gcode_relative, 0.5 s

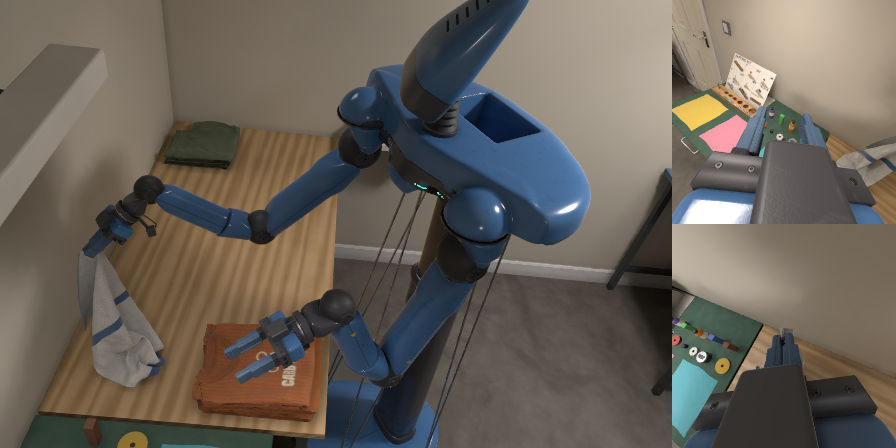R 756 -381 394, 75 3 -66, 4 -100 1, 5. L 578 189 537, 96 0 -28, 1 -100 0, 49. Base. Camera 802 796 1479, -42 -62 -66, -87 48 10

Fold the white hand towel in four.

T1 G91 G1 X-31.2 Y20.4 Z87.4 A0.5 B-10.2 C-0.9 S6.5
